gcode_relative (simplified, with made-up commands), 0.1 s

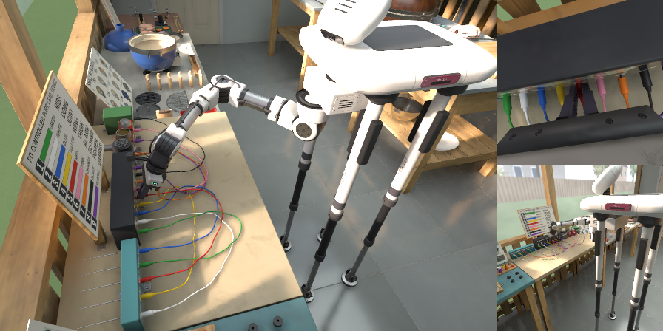R 863 40 57, 50 1 -87, 1 -100 0, 11. Base. Camera 766 849 882, -25 -70 -67, -96 29 5

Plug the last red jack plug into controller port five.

G91 G1 X0.0 Y0.0 Z0.0 A0.0 B0.0 C0.0 S23.3
M100 (base) -0.3 0.0 0.0
